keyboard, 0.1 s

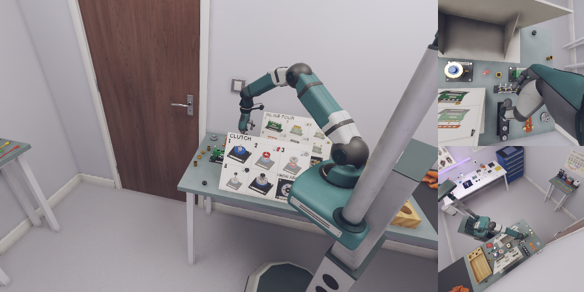R 218 669 1164, 50 80 33, -62 59 -52, 16, tips 17 25 106, 17 69 107, 6 44 74. Base. Camera 859, 3 55 83, 100 -6 0

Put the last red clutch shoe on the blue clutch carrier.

> d1 f5 s2 k2 q4 l1 x1
